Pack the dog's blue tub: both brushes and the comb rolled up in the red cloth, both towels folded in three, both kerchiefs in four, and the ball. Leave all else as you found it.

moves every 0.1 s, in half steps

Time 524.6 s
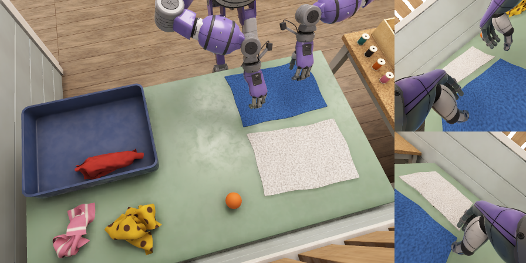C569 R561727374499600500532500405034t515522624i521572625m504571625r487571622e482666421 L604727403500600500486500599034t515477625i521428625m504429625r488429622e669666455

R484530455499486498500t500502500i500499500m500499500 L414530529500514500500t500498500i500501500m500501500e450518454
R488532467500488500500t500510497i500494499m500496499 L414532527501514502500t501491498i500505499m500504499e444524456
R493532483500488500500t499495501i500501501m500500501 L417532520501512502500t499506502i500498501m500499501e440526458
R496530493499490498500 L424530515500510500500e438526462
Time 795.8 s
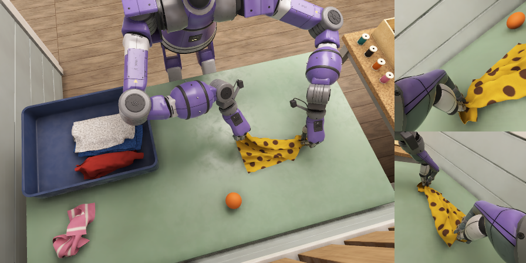C569 R546740344509600502554496416000t511546624i521549625m501550627r488547622e457679340 L612751337501600500482500598000t513461625i520449626m503450625r487453622e626693433

R493532529500494507500e511512502 L500508510
R494534531498492508500e513512501 L498508508
R494532531497492507500 L498506508
R491532530497494507500 L500506510
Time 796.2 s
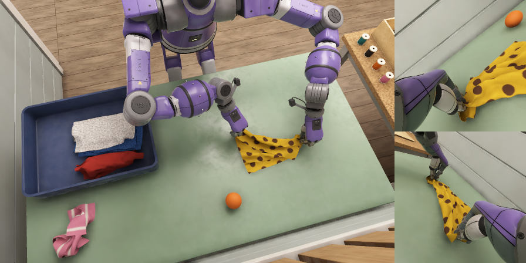C569 R544747350504600501558498419000t511546624i521549625m501551627r488547622e459682341 L612752339501600500482500598000t513461625i520449626m503450625r487453622e626692435

R491530530498492508500 L501504509
R493528529498492508500 L500506507
R498518518 L499504506
R499506506
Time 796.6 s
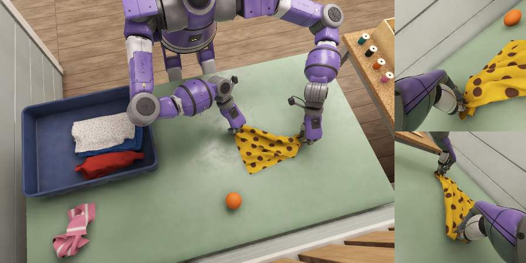C569 R543752355500600500562500421000t511546624i521549625m501551627r488547622e461685342 L612753340501600500482500598000t513461625i520449626m503450625r487453622e627692436

hold
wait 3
R500502500
R501504502t505515494i499491496m503496496r499506500 Lt504481492i500510496m501501498r500494500
R499504503t504494499i500507500m501508499r500511500 Lt502500498i501494500m500489500r500489500
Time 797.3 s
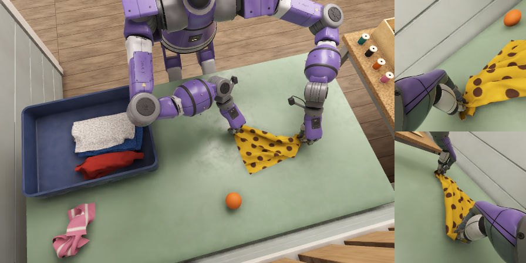C569 R543752355500600500562500421000t511547624i522550625m502551627r487548622e461686342 L612753340501600500482500598000t513461625i520449626m504450625r487452622e627692436

R499504503t504479500i499517501m502516499r499520500 Lt502513499i501484499m500483500r499480500
R499504503t503476501i499520500r500515500 Lt501517500i501484499m500483501r501486500
R499504503t502481500i499515499m501512499r501510500 Li501486500r501490500
R498504504t500493500i500506499m501505499r501505500 Lt500506500i500494500r501495500
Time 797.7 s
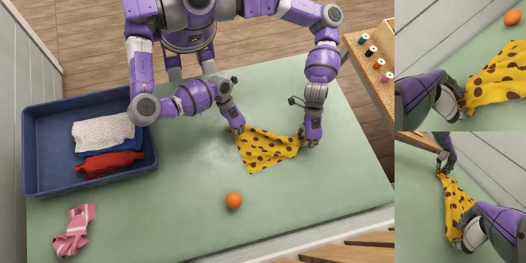C569 R543753356500600500562500421028t515525624i521569625m504568626r487567622e462686342 L612753340501600500482500598028t515475624i521432625m504432625r488433622e627692436

Rt500499500i500501500m500502500 Lt500501500i500499500r500497500
R498502501i500499500
R498504501i500499500
R499504503
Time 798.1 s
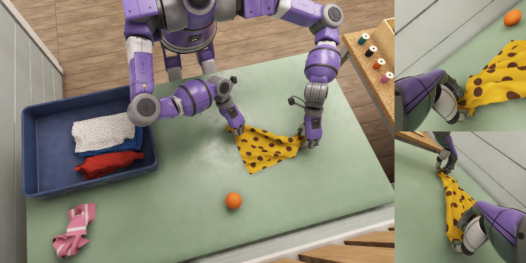C569 R542754356500600500562500421031t515524624i521570625m504570625r488570622e461687342 L612753340501600500482500598031t515476624i521431625m504430625r488430622e627692436

R499504503
R499504503
R499504503
hold
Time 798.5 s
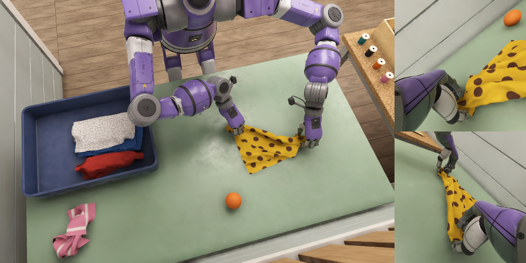C569 R542755357500600500562500421031t515524624i521569625m504570625r488570622e462688342 L612753340501600500482500598031t515476624i521431625m504430625r488430622e627692436

hold
hold
R497488507e503488498 L498468497500506500500
R495476511500502500500 L493440493500514500500
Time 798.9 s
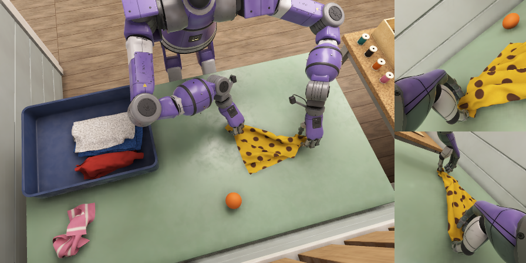C569 R542753358500600500562500421031t515524624i521569625m504570625r488570622e462687342 L611748340501600500486500599031t515476624i521431625m504430625r488430622e627691436

R497472509500504500500 L485440486500524500500
R498476504500504500500 L478458481500530500500
R500482500 L471472479501532502500
R500486500500502500500 L467482479501534502500e498500475
